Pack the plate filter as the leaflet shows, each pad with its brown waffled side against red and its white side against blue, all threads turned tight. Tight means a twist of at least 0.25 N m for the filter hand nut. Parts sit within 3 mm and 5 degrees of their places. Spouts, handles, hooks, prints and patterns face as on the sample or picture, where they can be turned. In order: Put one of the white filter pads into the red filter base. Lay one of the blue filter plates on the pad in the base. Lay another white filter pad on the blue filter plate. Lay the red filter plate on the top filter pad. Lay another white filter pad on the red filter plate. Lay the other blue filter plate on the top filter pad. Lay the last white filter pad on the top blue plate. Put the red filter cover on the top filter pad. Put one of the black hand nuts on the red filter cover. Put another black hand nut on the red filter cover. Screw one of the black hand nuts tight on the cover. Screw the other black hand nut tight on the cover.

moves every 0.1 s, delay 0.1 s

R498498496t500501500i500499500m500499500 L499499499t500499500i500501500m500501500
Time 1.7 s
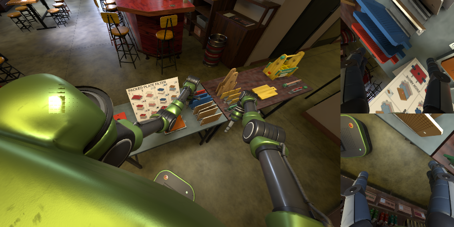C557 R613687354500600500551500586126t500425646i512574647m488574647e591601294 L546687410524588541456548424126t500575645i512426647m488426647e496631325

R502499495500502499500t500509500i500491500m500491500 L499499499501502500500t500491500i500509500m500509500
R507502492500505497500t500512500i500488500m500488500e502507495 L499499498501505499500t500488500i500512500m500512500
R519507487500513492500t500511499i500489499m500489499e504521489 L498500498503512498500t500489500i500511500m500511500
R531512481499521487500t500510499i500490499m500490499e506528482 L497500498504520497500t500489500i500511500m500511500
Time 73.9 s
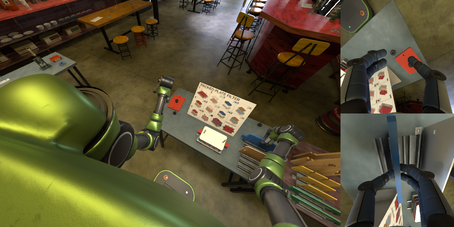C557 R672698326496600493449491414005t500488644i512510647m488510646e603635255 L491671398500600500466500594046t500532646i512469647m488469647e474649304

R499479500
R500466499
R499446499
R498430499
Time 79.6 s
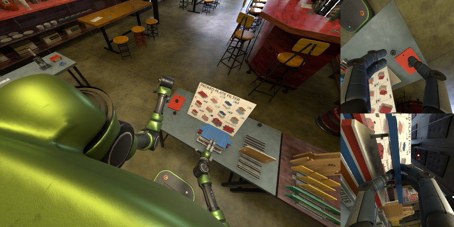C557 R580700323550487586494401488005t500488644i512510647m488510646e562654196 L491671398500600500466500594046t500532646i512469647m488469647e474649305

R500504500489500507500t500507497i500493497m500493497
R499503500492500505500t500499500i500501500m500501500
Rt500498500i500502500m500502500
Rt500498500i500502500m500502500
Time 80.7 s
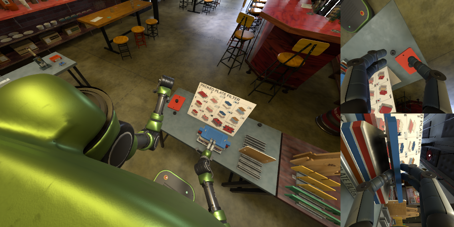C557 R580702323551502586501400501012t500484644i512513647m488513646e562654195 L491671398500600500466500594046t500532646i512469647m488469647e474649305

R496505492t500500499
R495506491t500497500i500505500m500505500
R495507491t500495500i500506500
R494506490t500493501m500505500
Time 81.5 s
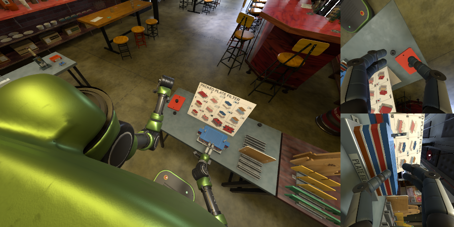C557 R577705317551502586502400502025t500477645i512519647m488519646e564653191 L491671398500600500466500594046t500532646i512469647m488469647e475649305

R525447489512518518500t500504500
R531451491515523523500
R533460493517527527500t500502500
R535466494517529528500
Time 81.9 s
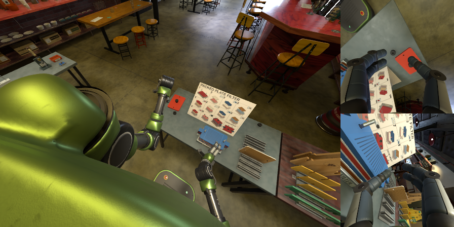C557 R585688313568505574523404485024t500479645i512519647m488519646e563651186 L491671398500600500466500594046t500532646i512469647m488469647e474649305

R536472495517530528500
R537475495517530527500
R537478494517530526500
R538480494517530526500t500504500i500495500m500496500
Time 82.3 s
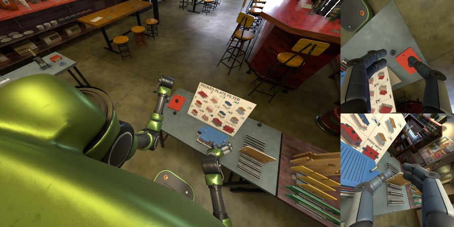C557 R597679311584518551542419460023t500479646i512519647m488519646e561652189 L491671398500600500466500594046t500532646i512469647m488469647e475649305

R539483494517530526500t500504499i500496499m500497500
R539485495517530526500t500514495i500489496m500490497
R540487495518530526500t500503499i500497499m500498499
R541488495518530526500t500509497i500492498m500493498
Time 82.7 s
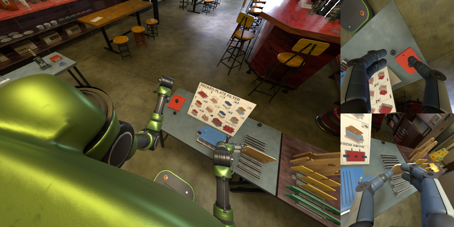C557 R611674309589539525544444430012t500485644i512514646m488515646e557654198 L491671398500600500466500594046t500532646i512469647m488469647e475649305

R542490494518530526500t500495503i500504502m500503502
R542491494517530526500t500502500i500499500m500498500
R543494494517531526500t500495503i500505502m500503502
R544496494516531526500t500497501i500503501m500502501
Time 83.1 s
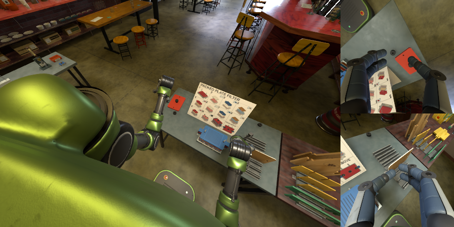C557 R625671307577563505528473408008t500488644i512512646m488513646e558656211 L491671398500600500466500594046t500532646i512469647m488469647e474649305

R545499493515530526500
R545502493515530527500
R544506493513530528500
R543509493512529530500
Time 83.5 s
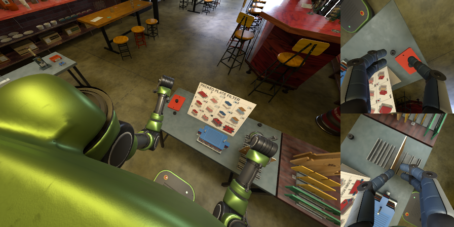C557 R640671306552585494496495400012t500485645i512514646m488514647e566655224 L491671398500600500466500594046t500532646i512469647m488469647e474649305

R541514493509528531500
R538519493507527531500
R530526495504521526500
R521530496502515519500
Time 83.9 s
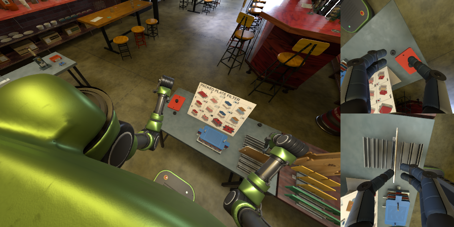C557 R653677304515599492463498407013t500485645i512514647m488514647e580651235 L491671398500600500466500594046t500532646i512469647m488469647e474649305

R510529497500508511500
R503524498
R500516499
R499510499
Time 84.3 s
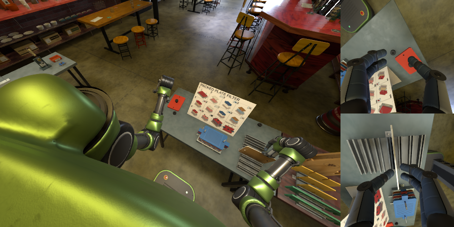C557 R658687303495600492452491413013t500485645i512514647m488514647e587649238 L491671398500600500466500594046t500532646i512469647m488469647e474649305

R499505500
hold
hold
hold
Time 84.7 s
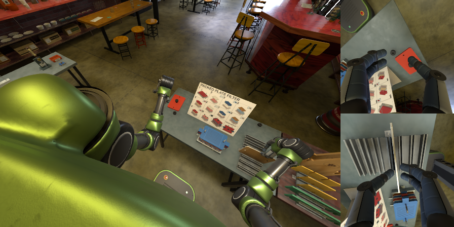C557 R658690303496600492452491413013t500485645i512514647m488514647e587649238 L491671398500600500466500594046t500532646i512469647m488469647e474649305

hold
R499503499
R500508499
R500512499
R500513499t500504500i500496500m500496500
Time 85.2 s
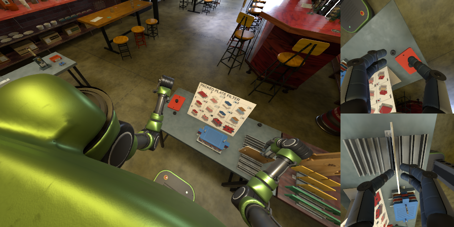C557 R658691303496600492452491413013t500485645i512514647m488514647e587649238 L491671398500600500466500594046t500532646i512469647m488469647e474649305

R499513499i500495500m500495500
R499512499t500505500i500495500m500495500
R499508499t500505500i500495500m500495500
Rt500505500i500495500m500495500
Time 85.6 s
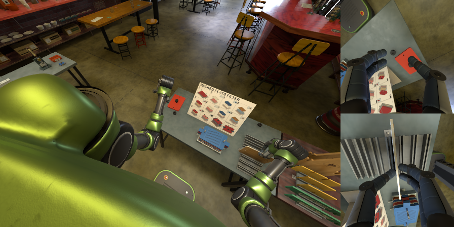C557 R658695303496600492452491413005t500489645i512510647m488510647e586649237 L491671398500600500466500594046t500532646i512469647m488469647e474649305

Rt500499500i500498500m500497500
Rt500511495i500491496m500491496
Rt500522487i500483491m500483491
Rt500530480i500477486m500477486
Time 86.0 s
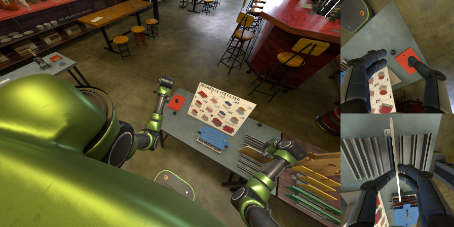C557 R658697303496600492452491413000t500491645i512507647m488507647e586649237 L491671398500600500466500594046t500532646i512469647m488469647e474649305

Rt500528481i500477487
Rm500477487
R499496499t500527483m500476487
R499491499
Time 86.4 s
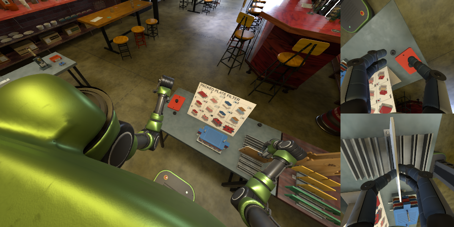C557 R658697303496600492452491413000t500493644i512507646m488507646e586649237 L491671398500600500466500594046t500532646i512469647m488469647e474649305

R500480499
R500467499
R500448499
R498432500
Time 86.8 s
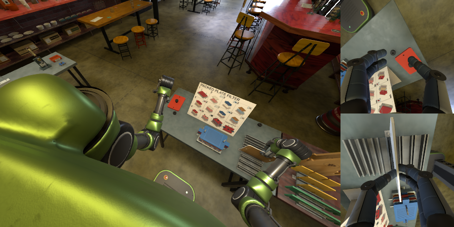C557 R658689303496600492452491413000t500493644i512507646m488507646e587649237 L491671398500600500466500594046t500532646i512469647m488469647e474649305

R491423502
R483424504500498498500
R472440505500491489500
R465458507500484478500
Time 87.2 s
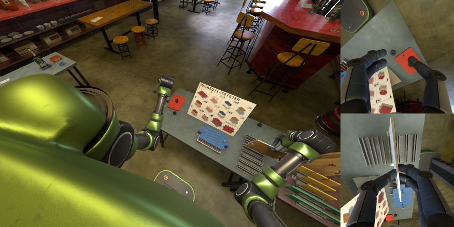C557 R655664304498600493453493412000t500493644i512507646m488507646e590647241 L491671398500600500466500594046t500532646i512469647m488469647e474649305

R458475508499477471500
R456483509496474468500
R455490509493473468500
R456495510491472469500
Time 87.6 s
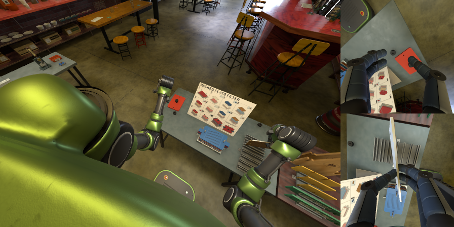C557 R642655307533594495478503403000t500493644i512507646m488507646e578651237 L491671398500600500466500594046t500532646i512469647m488469647e474649305

R457499510489471470500
R458502509487471471500
R459504508486472471500
R460506508485472472500
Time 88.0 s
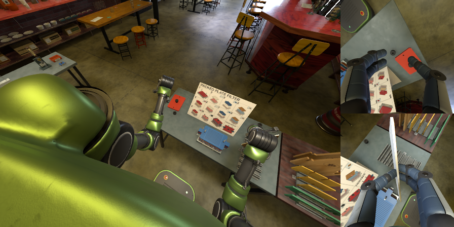C557 R628654311566575502512492401000t500493644i512507646m488507646e565655226 L491671398500600500466500594046t500532646i512469647m488469647e474649305

R461509508484472472500
R462510507484472472500
R463512507484472472500
R464514507484473471500t500526484i500476486m500476486
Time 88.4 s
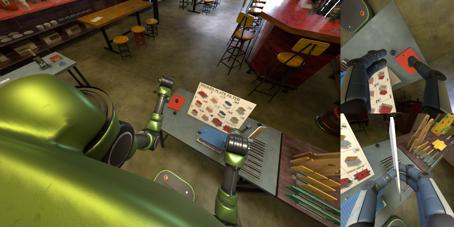C557 R615656314585550516536466413000t500493644i512507646m488507646e559656213 L491671398500600500466500594046t500532646i512469647m488469647e475649305

R466515506483473471500
R467516506483474471500
R468518505483474471500
R468520506483474470500
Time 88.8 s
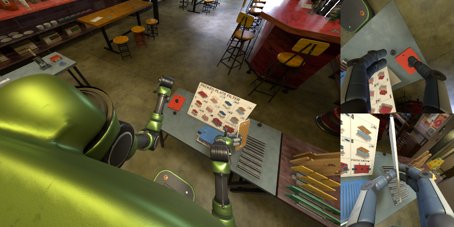C557 R603661317590523537543436436000t500493644i512507646m488507646e559655201 L491671398500600500466500594046t500532646i512469647m488469647e474649305

R469522505483474470500
R469525505484475470500
R471527505484475469500
R472530505483475469500
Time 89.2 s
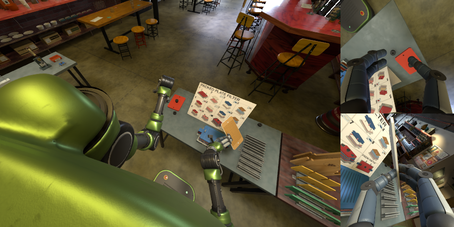C557 R592669320579501561530412463000t500493644i512507646m488507646e562653193 L491671398500600500466500594046t500532646i512469647m488469647e475649305

R474536504482476469500
R476540504483477471500
R482542503487483478500
R488541501492490487500
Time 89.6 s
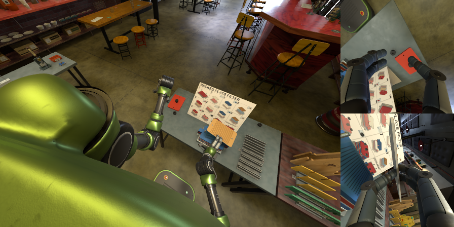C557 R583681322556490582502401486000t500493644i512507646m488507646e563652190 L491671398500600500466500594046t500532646i512469647m488469647e474649305

R494534500
R497526500
R499517500
R500511499500500500500
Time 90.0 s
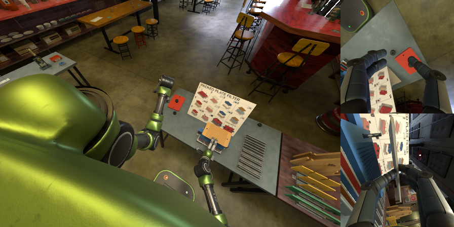C557 R580692322551489585495401491000t500493644i512507646m488507646e563653192 L491671398500600500466500594046t500532646i512469647m488469647e474649305

hold
R500502498
hold
hold
R499501499501500500500
